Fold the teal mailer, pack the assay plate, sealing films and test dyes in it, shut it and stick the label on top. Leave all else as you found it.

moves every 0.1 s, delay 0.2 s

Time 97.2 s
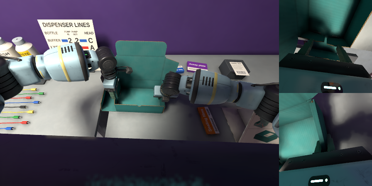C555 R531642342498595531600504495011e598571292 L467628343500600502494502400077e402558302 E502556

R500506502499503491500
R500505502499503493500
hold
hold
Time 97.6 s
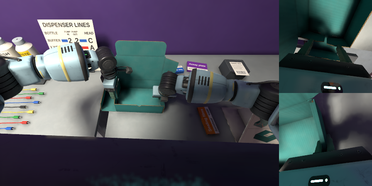C555 R531642342504595530600497494009e595571294 L467628343500600502494502400077e402558303 E502556

R500505504507502496508
R500504506514502495500
R500503507517502496508
R500504506515502497508
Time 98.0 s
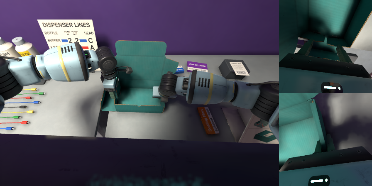C555 R531643342505593536600497494011e596571293 L467628343500600502494502400077e402558302 E502556

R500508504510502498500
R500514502
R500519501
R500522500
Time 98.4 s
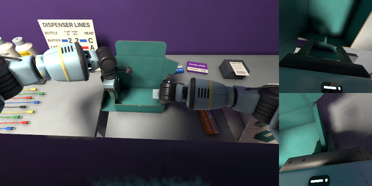C555 R531642345506587549600497493011e597573292 L467628343500600502494502400077e402558303 E502556

R500523500e492509500
hold
hold
R500522501504501497507
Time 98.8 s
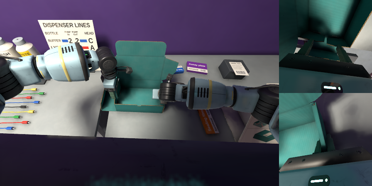C555 R531643345506587548600498492011e597573293 L467628343500600502494502400077e403558303 E502556

R500522502504501497510
R500522502505501497509
R500521502
R500521502505502497500
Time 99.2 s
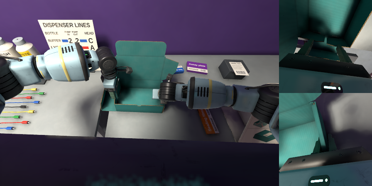C555 R531643345506588547600498493020e597573293 L467628343500600502494502400077e403558303 E502556

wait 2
R500520502
R500516502
R500513502
R500512502
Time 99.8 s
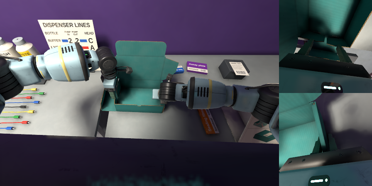C555 R531643345506588548600497493020e596573293 L467628343500600502494502400077e403558303 E502556

hold
hold
R499510501504501498489 L498500499
R499507501 L498488499499498501533
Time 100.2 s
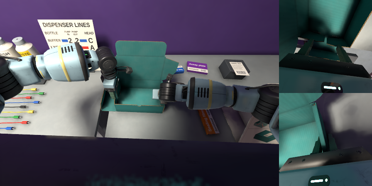C555 R531642345506587549600497492020e597573292 L467628343500600502494502400077e402558303 E502556

L500482500500492500500e497489501
R500506500 L500485500500485499500e498490500
R502507498503502498497 L500491497499481499500
R503507495 L501492494499481499500
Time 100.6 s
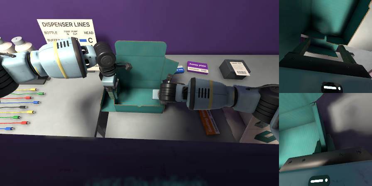C556 R531642344506587549600497493011e597573292 L467622342500600502506502400110e401554302 E502556

R505507493 L499496491499481499500
R506507492 L496497491499481499500
R506507492 L494500492499481499500
R506508492 L494502493499481499500
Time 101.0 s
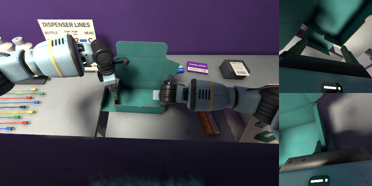C556 R532642342507587549600497491010e598573291 L466619338501600501535500406110e399554301 E502556

R506508492 L494503495499481499500
R506508492 L494504497499481499500
R506508492 L494505498499481499500e494501497
R506508492 L495506498499482499500
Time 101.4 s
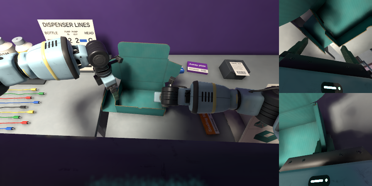C556 R533642340507587549599497490010e600573290 L464619336502600500558499418110e396555299 E502556

L496508500499482499500
R503508498 L497510501499481500500
R502509499 L498511501499481500500
R502510500 L499512501500481499500
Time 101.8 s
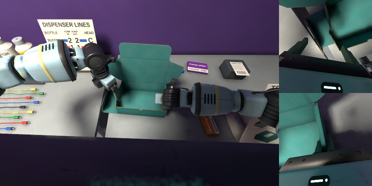C556 R534642338507587549599497490010e601573289 L461621336504600500579497438110e394556298 E502556

R502512500 L500512501500481499500
R502513500 L500512501499481499500
L500512501499481499500
L501512502500482499500e500504499
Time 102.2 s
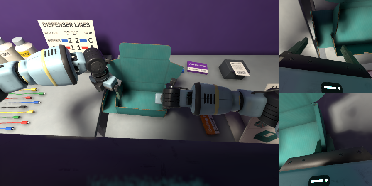C555 R534642338507587549599497490010e601574289 L461626336505600501593496464110e393559297 E502556

L501514502500483499500
L501518502499485499500
L500527501499491500500
L500534502500497500500
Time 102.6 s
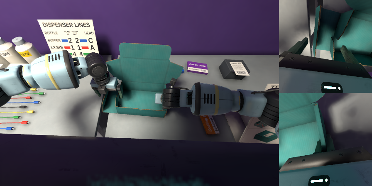C555 R534642338507587549599497490010e601574289 L461632336506600502599494490110e393562296 E502556

L500531501
L500522501
L500516501
L500512502
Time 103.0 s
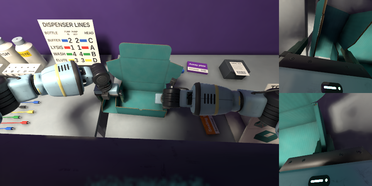C555 R534642338507587549599497490010e601574289 L461644337506600501600494496110e396569295 E502556

L500507501
L500506501
hold
hold
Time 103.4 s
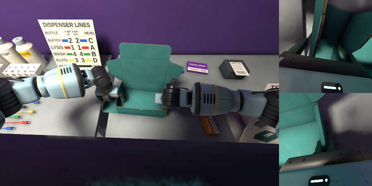C555 R534642338507587549599497490010e601574290 L461647337507600502600493495109e396571295 E502556

L505505500500502501500
L509504499500505501500
L509501499
L505496499e503495504
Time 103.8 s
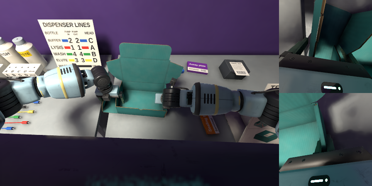C555 R535642338507587549599497490010e601574290 L462647337508600502599492493109e397571295 E502556

L503490500
L505486500500500499500
L507483500499500496500
L508482499499501493500
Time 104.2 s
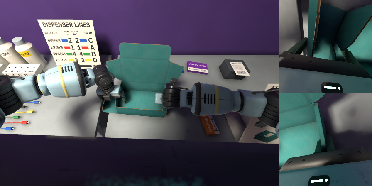C555 R534642338507587549600497491010e601574289 L464644336507600501599493491110e398569296 E502556

L510481499499501491500
L512482499499500491500
L514482499499500490500
L515483498498501489500
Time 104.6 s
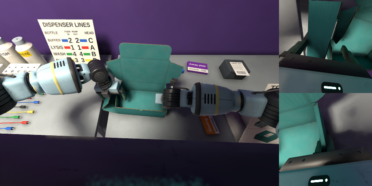C555 R535642338507587549600497491010e601574289 L466637336516599500598484491110e395567295 E502556

L515485498498501488500
L514487500498500486500
L517488503499500485500
L521489505499500484500e499504497
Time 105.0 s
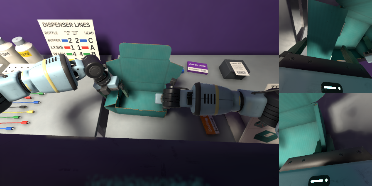C555 R534642338507587549600497491010e601574289 L471630335531595499595469491110e392567293 E502556

L522490506498500484500
L520491506498501486477
L508498505499501491500
L497504504500500496460
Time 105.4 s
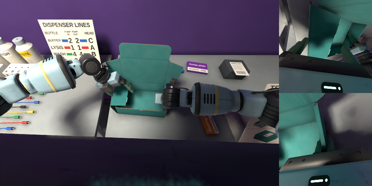C555 R534642338507587549600497491010e601574289 L479625337551586496585449492109e391569292 E502556

L491506503500500498500
L493505502
L496503502500500499500
hold
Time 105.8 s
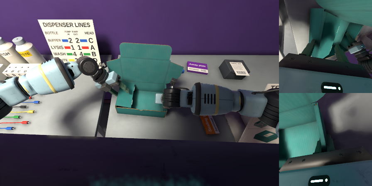C555 R535642338507587549600497491010e601574289 L477626338556582496582443492064e390571290 E502556

hold
hold
hold
L500508501502500507491
L498514502505499514484
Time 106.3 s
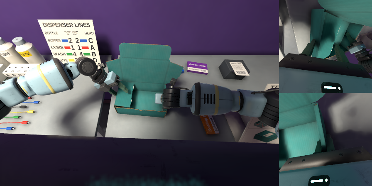C555 R534642338507587549600497491010e601574289 L476626338557582496582443492063e389571290 E502556

L499515503507499516500
L498514504508499516494
L498515503509498516500
L498517503509497516495e512497510
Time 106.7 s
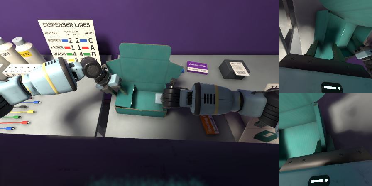C555 R534642338507587549600497491010e601574289 L476631339543590502590458489048e391570292 E502556

L498518503509498515500
L498518504510498514497
L497518505510497512500
L497518504509497510465
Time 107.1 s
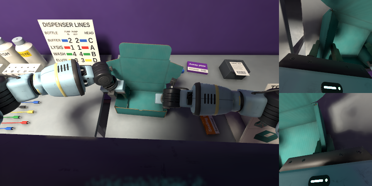C555 R534642338507587549600497491010e601574289 L475637339520597516598482488037e397568296 E502556

L495513503506498506500
L495509502502500501500
hold
hold
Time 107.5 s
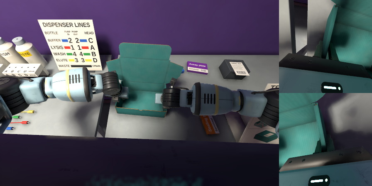C555 R535642338507587549600497491010e601574290 L472642341504595530600499491010e401571298 E502556

hold
L501505501
L500505502499499501500
L499505502500498505500
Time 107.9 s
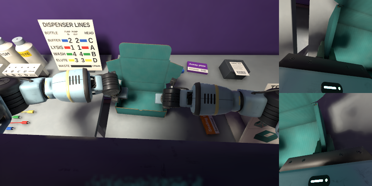C555 R534642338507587549600497491010e601574290 L472643341503595530600500490008e401571298 E502556

L498505502500498505500
hold
hold
L499505505507498504508
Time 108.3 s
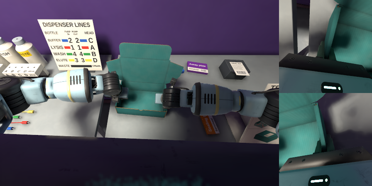C555 R534642338507587549600497491010e601574289 L472643341502595530600501491008e402571298 E502556

L499504508514498503500e502503499
L499504510519498502500
L498506510518497503508
L498510508
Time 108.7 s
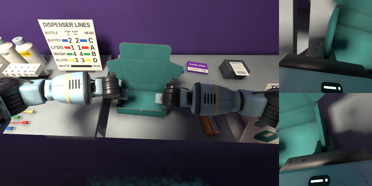C555 R535642338507587549600497491010e601574290 L472643342503592540600501490009e401571297 E502556

L498515507507497504500
L498520505505497503508
L498524505
L498523504503498502508
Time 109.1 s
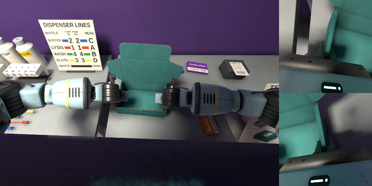C555 R535642339507587549600497490010e601574290 L472643344502587549600502491010e400573297 E502556

hold
hold
L498522505
hold
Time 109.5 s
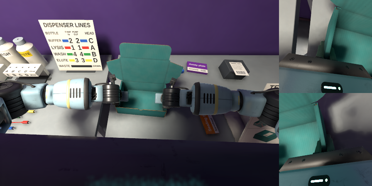C555 R534642339507587549600497490010e601574290 L472643344502587549600502492010e400573297 E502556

hold
hold
L498523505504498503507
L498524505504498503510
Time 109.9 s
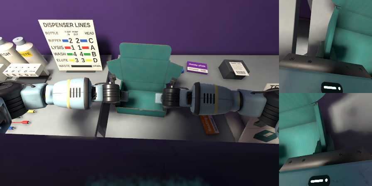C555 R535642339507587549600497490010e601574290 L472643344502587549600502492010e400573297 E502556

hold
hold
L499524506
hold
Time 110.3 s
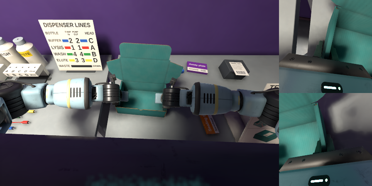C555 R535642339507587549600497490010e601574290 L472643344502588548600503492020e401573297 E502556

L499524506
R502513500503499498535 L499522506505498501525
R502508500 L499514505
R502503499 L499506505504498502500e503502501
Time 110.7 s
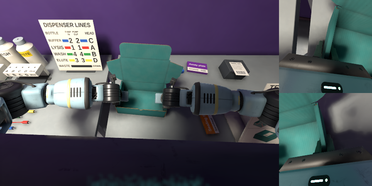C555 R535642339507587549600497490010e601574290 L472643344502588548600503492020e401573297 E502556

R501502500 L499505505
R501502500 L499505505
hold
hold
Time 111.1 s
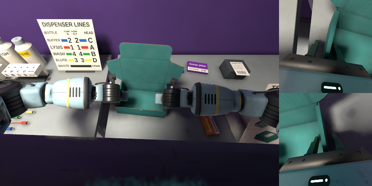C556 R535641337508586550600496491045e601573289 L472642343500587549600504493045e400572296 E502556

hold
hold
R500482498498494499500e505484504 L500489500
R500460498495489497500e511469507 L499470500
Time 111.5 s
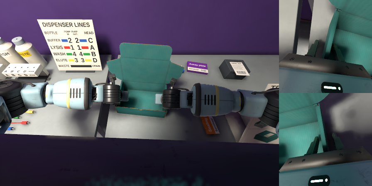C556 R535641338508586551600496491045e601574289 L472642343500586551600504493045e401573296 E502556

R503448499494487497500e514464504 L500458500
R509452498493487497500e517466499 L500460498
R522459502493487497500e525468492 L500459499
R535469505493487498533e531473484 L499462499
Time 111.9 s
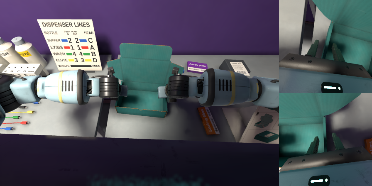C556 R536624337504589545599492507045e605563291 L472628343500586551600504493045e399567297 E502556

R544480506493487498500e533479477 L500477499
R549488508493487498540e530484475
R551493509493486497540
R551496508493486497537
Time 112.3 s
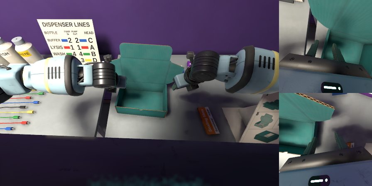C556 R552611339499593536596490528066e617551284 L472614343500586552600504493045e397560299 E502556

R551494508493487497500
R551494508493487497500
R551494509494487497500
R552496509494486497500e508493489
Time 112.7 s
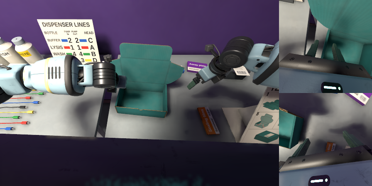C556 R574608342497597526587490548110e628546274 L472615343500586551600504494045e397559299 E502556

R552501508493486497500e505495493
R551507508493487497500e501499498
R549516508493487497500
R548521508494486497500
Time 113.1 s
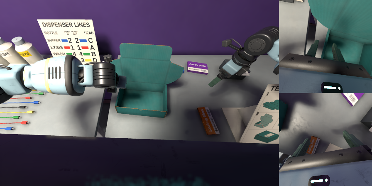C556 R597607346496599515576493565110e632544269 L472615343500586551600504494045e397559299 E502556

R546527508494486497500
R542527507494488497500
R525518504496492497500
hold
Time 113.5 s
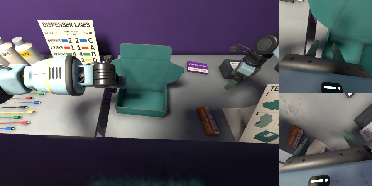C556 R618616349498600504561498579110e630547271 L472615343500586551600504494045e397560299 E502556

hold
hold
hold
hold
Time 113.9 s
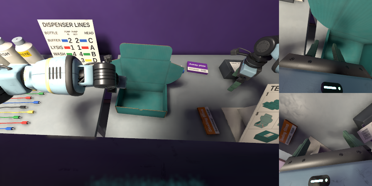C556 R622619350500600502557498582110e628549274 L472615343500586551600504494045e397560299 E502556

L500500499
L500500498
hold
hold
hold
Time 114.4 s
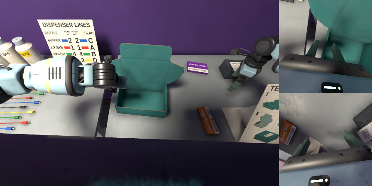C556 R622619350500600502557498582110e628549274 L472615342500586551600504494045e397560299 E502556

B500499501
B501495506
B502490513
B503484520
B504478525
B505474531
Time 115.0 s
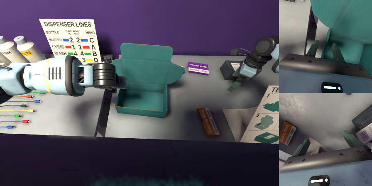C556 R622619350500600502557498582110e628549274 L472615343500586551600504494045e397560299 E502556

B507470536
B508468539
B508466541
R501501500 B507465542
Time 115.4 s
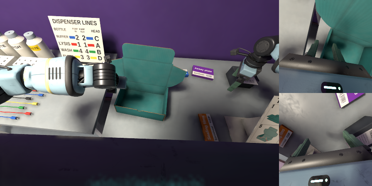C556 R622619350500600502557498582110e628549274 L472615343500586551600504494045e397560299 E502556

B507465542
B508467540
B507469538
B506472535
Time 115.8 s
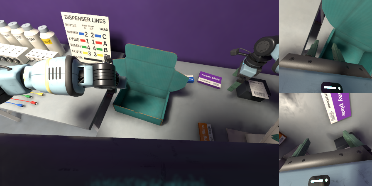C556 R622619350500600502557498582110e627549274 L472615343500586551600504493045e397560299 E502556

B505475530
B504480524
B503485518
B502491511
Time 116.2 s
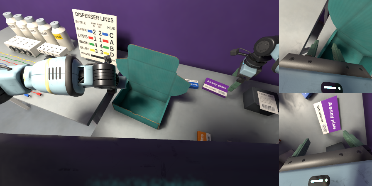C556 R622619350500600502557498582110e627549274 L472615342500586551600504494045e397560299 E502556

hold
hold
hold
hold
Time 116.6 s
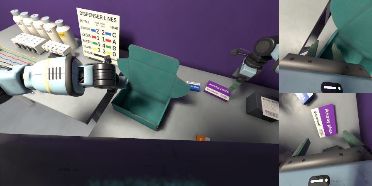C556 R622619350500600502557498582110e627549274 L472615342500586551600504494045e397560298 E502556

hold
R495519507499500500500
R490537513
R490544512498500500500
